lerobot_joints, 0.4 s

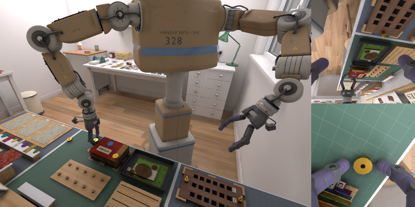R joints 9 79 -87 106 -14 -26 -70, 75 -468 16, 0 0 -100, -97 25 0, 36, tips 0 -27 146, 0 26 146. L joints 88 9 -127 66 -27 37 -38, 413 35 196, -21 -53 -82, 93 -37 0, 95, tips 0 56 146, 0 -55 147. Torso joints 670. Base. Camera 735 -343 560, -84 26 -48, 29 96 1
{"right_j1.pos": 9.0, "right_j2.pos": 79.0, "right_j3.pos": -86.6, "right_j4.pos": 105.7, "right_j5.pos": -13.8, "right_j6.pos": -26.2, "right_j7.pos": -69.8, "right_grip.pos": 29, "right_thumb_x.pos": 0.0, "right_thumb_y.pos": -26.8, "right_thumb_z.pos": 145.9, "right_index_x.pos": 0.0, "right_index_y.pos": 25.8, "right_index_z.pos": 146.3, "left_j1.pos": 88.3, "left_j2.pos": 9.0, "left_j3.pos": -126.9, "left_j4.pos": 66.5, "left_j5.pos": -26.7, "left_j6.pos": 36.8, "left_j7.pos": -38.1, "left_grip.pos": 75, "left_thumb_x.pos": 0.0, "left_thumb_y.pos": 55.7, "left_thumb_z.pos": 146.0, "left_index_x.pos": 0.0, "left_index_y.pos": -55.4, "left_index_z.pos": 146.7, "t1.pos": 669.7, "forward.pos": 0.0, "left.pos": 0.0, "turn_left.pos": 0.0}

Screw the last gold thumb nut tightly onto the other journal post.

{"right_j1.pos": 8.6, "right_j2.pos": 79.3, "right_j3.pos": -86.8, "right_j4.pos": 106.0, "right_j5.pos": -12.5, "right_j6.pos": -26.5, "right_j7.pos": -70.3, "right_grip.pos": 15, "right_thumb_x.pos": 0.0, "right_thumb_y.pos": -18.0, "right_thumb_z.pos": 146.1, "right_index_x.pos": 0.0, "right_index_y.pos": 17.3, "right_index_z.pos": 146.5, "left_j1.pos": 88.2, "left_j2.pos": 9.0, "left_j3.pos": -126.9, "left_j4.pos": 66.5, "left_j5.pos": -26.7, "left_j6.pos": 36.9, "left_j7.pos": -38.1, "left_grip.pos": 75, "left_thumb_x.pos": 0.0, "left_thumb_y.pos": 55.9, "left_thumb_z.pos": 146.0, "left_index_x.pos": 0.0, "left_index_y.pos": -55.8, "left_index_z.pos": 146.6, "t1.pos": 669.7, "forward.pos": 0.0, "left.pos": 0.0, "turn_left.pos": 0.0}
